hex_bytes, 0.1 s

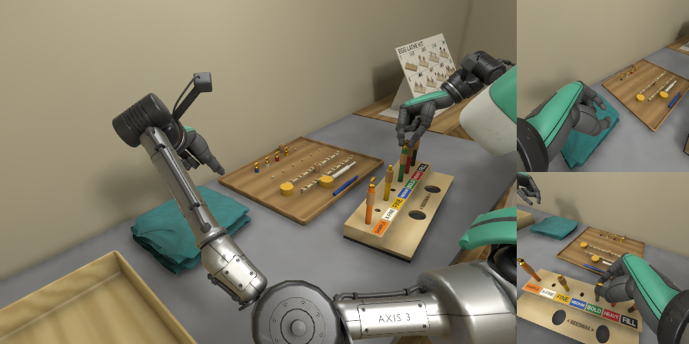R 331 342 732, -34 86 -39, -77 -2 64, 0, tips 16 37 125, 16 56 126, 7 43 67, -10 41 60, -22 41 54. L -105 303 589, 51 83 23, 41 0 -91, 6, tips 15 -32 124, 16 -62 125, 6 -44 74, -10 -40 66, -21 -40 59. Base. Camera 489, -3 48 88, 100 7 0

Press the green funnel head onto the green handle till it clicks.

800800800800800800FEE7FE7EA8037FF81780480080080080080080080080080087F7388A681A7E87B5FFF8057887D181286D7D17FE8007E18038007E37FC8017E6800800800
